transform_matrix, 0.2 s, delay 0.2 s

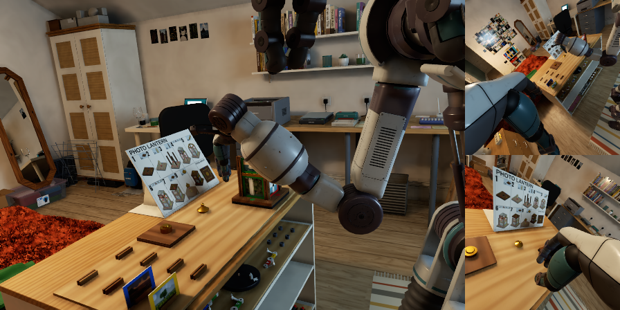R 523 -329 217, 1 -8 -100, 24 -97 8, 22, tips 21 37 153, 34 79 155, 10 80 155. L 247 454 572, 0 1 -100, -71 70 0, 119, tips 22 14 152, 30 -130 154, 6 -130 154. Base. Camera 294 758 568, 17 -95 -25, -98 -16 -8
right matrix: 0.970 0.242 0.006 0.523 0.242 -0.967 -0.079 -0.329 -0.013 0.078 -0.997 0.217; gripper: 0.022; thumb: 0.021 0.037 0.153; index: 0.034 0.079 0.155; middle: 0.010 0.080 0.155
left matrix: -0.703 -0.711 0.001 0.247 -0.711 0.703 0.005 0.454 -0.004 0.003 -1.000 0.572; gripper: 0.119; thumb: 0.022 0.014 0.152; index: 0.030 -0.130 0.154; middle: 0.006 -0.130 0.154
base: 0.000 0.000 0.000

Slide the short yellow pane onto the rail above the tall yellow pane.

right matrix: 0.876 0.482 0.017 0.548 0.482 -0.875 -0.048 -0.230 -0.008 0.050 -0.999 0.194; thumb: 0.021 0.037 0.154; middle: 0.009 0.079 0.154
